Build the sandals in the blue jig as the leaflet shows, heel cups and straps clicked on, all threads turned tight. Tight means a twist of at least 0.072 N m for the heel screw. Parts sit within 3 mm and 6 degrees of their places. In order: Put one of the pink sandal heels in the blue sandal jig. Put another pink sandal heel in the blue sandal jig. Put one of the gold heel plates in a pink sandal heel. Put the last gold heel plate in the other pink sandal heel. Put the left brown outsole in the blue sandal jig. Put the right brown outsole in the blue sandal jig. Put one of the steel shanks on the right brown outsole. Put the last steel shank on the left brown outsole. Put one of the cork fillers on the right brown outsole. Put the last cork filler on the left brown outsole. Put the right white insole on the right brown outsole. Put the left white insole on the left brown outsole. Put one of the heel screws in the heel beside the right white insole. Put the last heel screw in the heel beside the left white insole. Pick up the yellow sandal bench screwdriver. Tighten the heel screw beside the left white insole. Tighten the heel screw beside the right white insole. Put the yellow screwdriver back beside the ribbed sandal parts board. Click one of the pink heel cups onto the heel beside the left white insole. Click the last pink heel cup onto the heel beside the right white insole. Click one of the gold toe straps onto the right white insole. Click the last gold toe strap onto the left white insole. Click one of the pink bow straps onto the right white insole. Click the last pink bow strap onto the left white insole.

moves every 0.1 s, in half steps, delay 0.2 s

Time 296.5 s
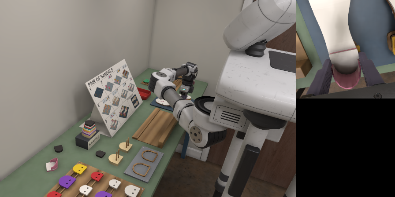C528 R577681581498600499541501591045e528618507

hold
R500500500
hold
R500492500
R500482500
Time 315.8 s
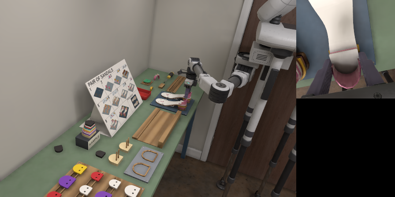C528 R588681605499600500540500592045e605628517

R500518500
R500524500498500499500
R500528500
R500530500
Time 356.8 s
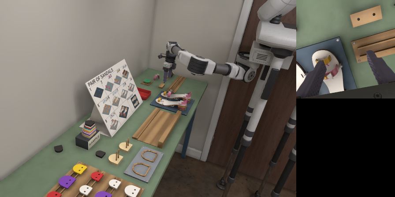C528 R554668641499600500546500589072e579608555

R470502606501512502500
R468502607500512500500e488510611
R468504607500512500500e496508611
R471508604501510502500e502510611
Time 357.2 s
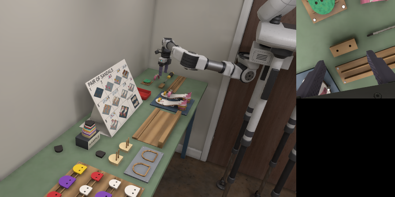C528 R548668664499600501554500584072e573609577

R476528587501508502500e507518596
R480544567499508502500
R487542538
R495530515502502501500
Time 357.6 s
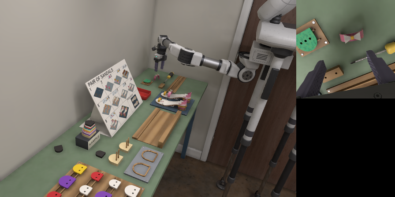C528 R542670685500600501560500580072e573612601

R498516501
R499510498
hold
hold
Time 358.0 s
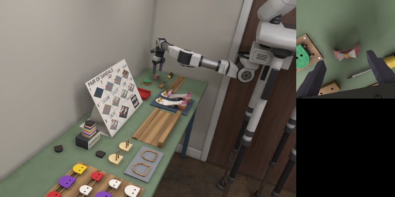C528 R540677690500600501562499579072e574616607

hold
R502508501
R503518503499498502500
R503530503
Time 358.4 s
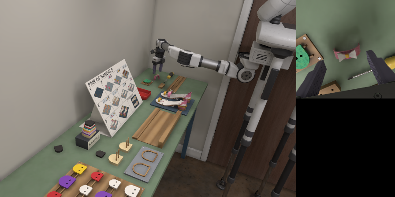C528 R540677690500600501562499579072e574616606

R502538501
R502540499
R500534500
R500524500
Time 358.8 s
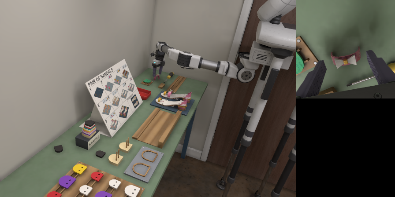C528 R541684691499600501561500579072e574619607

R500516500
R500508500
hold
hold
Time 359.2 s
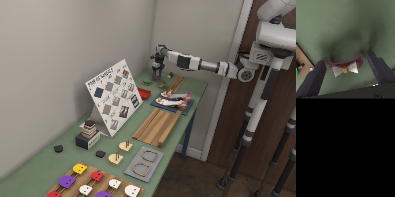C528 R541689691499600501561500579072e574622607

R500500500500500500477
hold
hold
hold
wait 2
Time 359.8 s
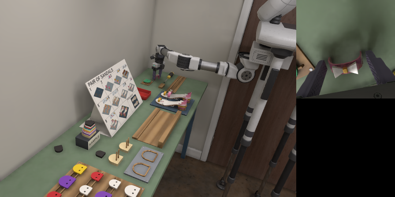C528 R541689691499600501561500579062e574623607

R500498500
R500488500
R500474500500500500490e500480500
R500450500e501470498
R501430498e501462498
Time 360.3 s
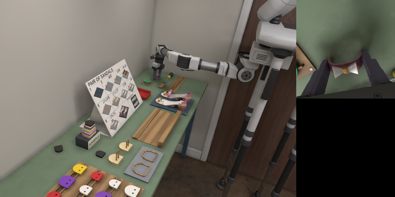C528 R541688691499600501561500579056e574622607

R500416487e500458485
R501412469e498450470
R506432439501496498500
R507460412501492498500
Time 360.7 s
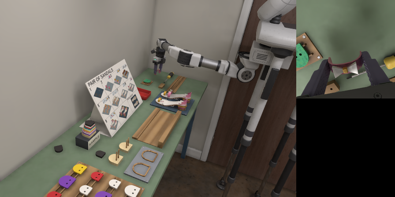C528 R541675690498600501561500579056e574615605

R507482400499490498500
R508494396498492499500e502488396
R511500395500492500500e508486396
R511502395500492500500e514492396
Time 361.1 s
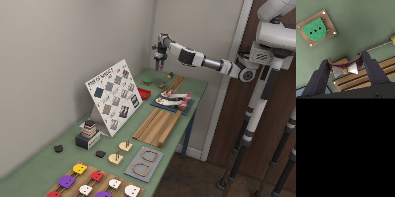C528 R542664673499600501557500582056e573609588

R509500394501492498500e519496401
R508500396499492498500e525498403
R509500394499492498500e530498407
R511500395501492498500e536500408
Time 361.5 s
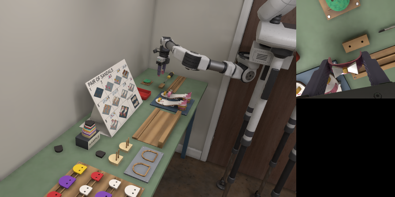C528 R545664651498600501553500585056e576607566

R510498397500492500500e541498410
R510500397500492500500e547498414
R508500396498492499500e552496415
R509500394499492498500e555500420
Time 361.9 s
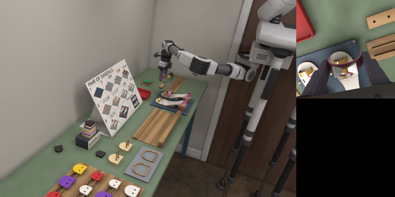C528 R547664628499600501547500588056e583606546

R508502396501494498500e558504425
R509510398500494500500e560508430
R508532411500492500500e553518443
R506554431e540528456
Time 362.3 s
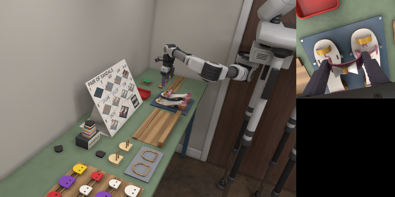C528 R549664606499600501543500590056e595606528

R503562461e520530477
R502560486498498499500
R502546501
R501530502
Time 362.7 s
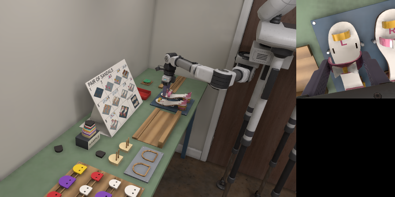C528 R550674591499600501539499592056e604612519

R500514500
R500506500
hold
hold
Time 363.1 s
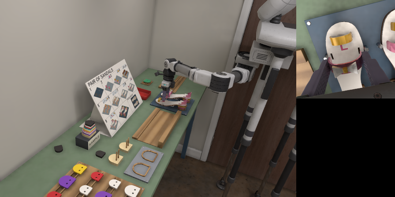C528 R550681591499600500538500592056e603615519

hold
R500506500499500502500
R500512500
R501514498
R501514498
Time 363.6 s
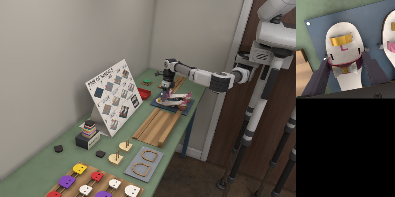C528 R550682591499600500538500592056e603615519

R500508500
hold
hold
hold
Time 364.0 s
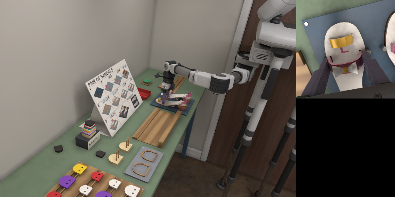C528 R550684591498600500538501592056e603617519

R500502500498498499500
R500506500
R500508500
R501510498
R501512498
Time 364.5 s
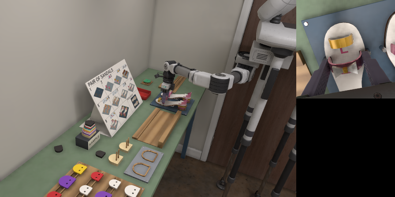C528 R550685591499600499538501593056e603617519

R501514498
R500518500498500499500
R501522498
R501526498e497502503
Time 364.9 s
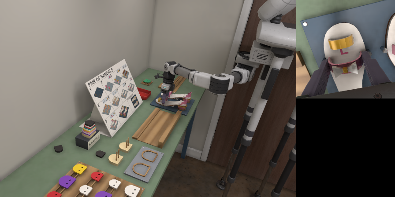C528 R550686591498600500538501593056e603618519

R501530498
R501534498
R501538498
R501542498
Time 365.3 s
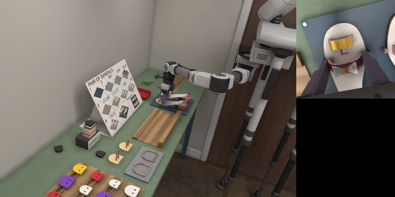C528 R550686591498600499538501593056e603617519

R498504499
hold
hold
hold
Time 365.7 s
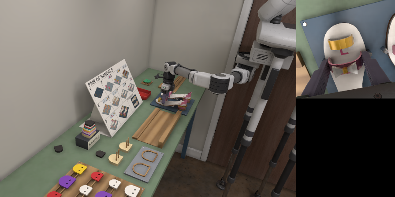C528 R550686591498600499538502593056e603617519

R500504500500500500500
hold
R500500500
R500496500
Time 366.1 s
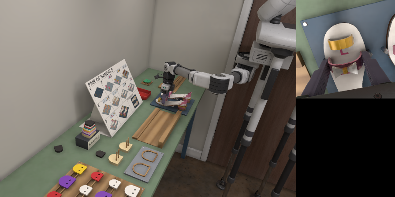C528 R550686591498600499537501593056e603617519

R500492500
hold
hold
hold
R502504501
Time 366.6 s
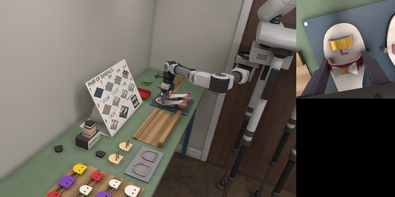C528 R550685591498600499537501593056e603617519

R502508501499500498500
hold
hold
hold
R500502500500500500510
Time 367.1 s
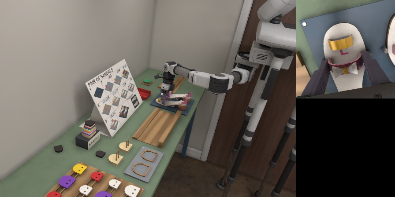C528 R550686591499600499538502593056e602617519

R500502500500500500509
hold
hold
R503502505
hold
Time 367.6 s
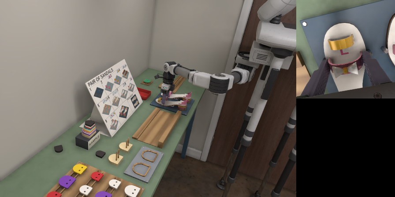C528 R550686590498600499537502593063e603617519

R503496505
R503484505
R502460507
R499432502e504462501
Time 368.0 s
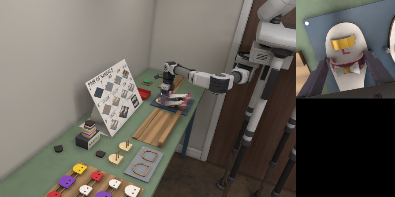C528 R550686590499600498537502593064e603617519

R505412497e511452497
R515400492e521448492
R531406486e529454488
R547422481e542460477
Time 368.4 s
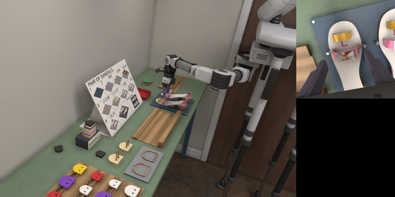C528 R551670591499600499538502593065e605608518

R547444481
R535464488
R519482493
R507494496
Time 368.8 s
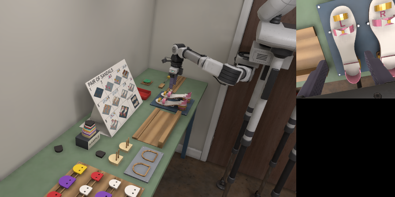C528 R559656588498600499538502593065e612602515

hold
R500500500
hold
hold
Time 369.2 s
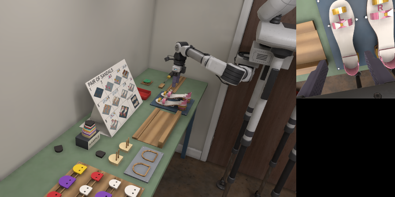C528 R562654587499600499538502593065e614601514

hold
hold
hold
hold
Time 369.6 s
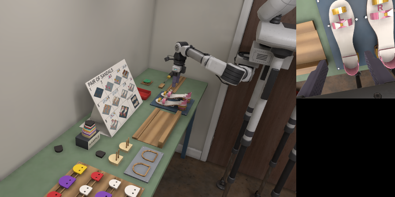C528 R562654587499600499538502593065e614601514

hold
hold
hold
hold
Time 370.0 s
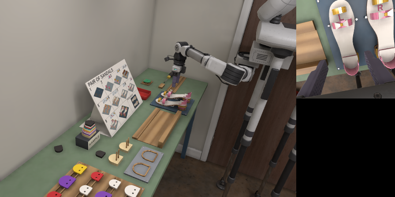C528 R562654587499600498538502593065e614601514

done
